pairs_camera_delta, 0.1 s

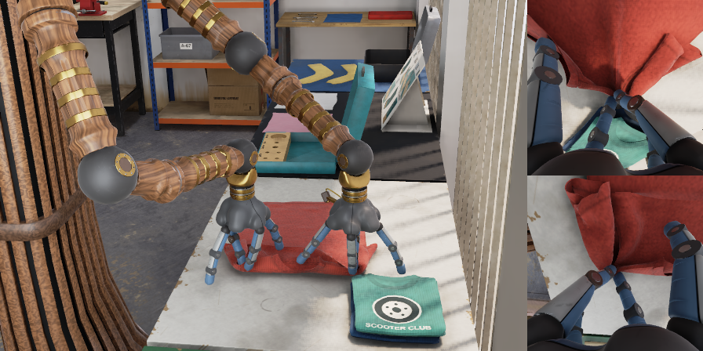R -44 214 1750, 3 92 39, 68 26 -68, 0, tips 0 -11 183, 115 0 177, 0 8 183, -115 0 177. L 219 218 1716, 3 92 39, 22 -39 90, 0, tips 0 10 183, 129 0 171, 0 -7 183, -115 0 177. Base. Camera 911, -3 -92 -39

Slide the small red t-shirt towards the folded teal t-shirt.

R: position x=+0 y=+1 z=+0 thumb thumb_x=+0 thumb_y=+34 thumb_z=-24 index index_x=+5 index_y=+0 index_z=-2 middle middle_x=+0 middle_y=-43 middle_z=-35 ring ring_x=-5 ring_y=+0 ring_z=-2 | L: position x=+0 y=+2 z=+0 thumb thumb_x=+0 thumb_y=-33 thumb_z=-23 index index_x=+3 index_y=+0 index_z=-2 middle middle_x=+0 middle_y=+45 middle_z=-34 ring ring_x=-5 ring_y=+0 ring_z=-2 | base forward=+0 left=+0 turn_left=+0.0
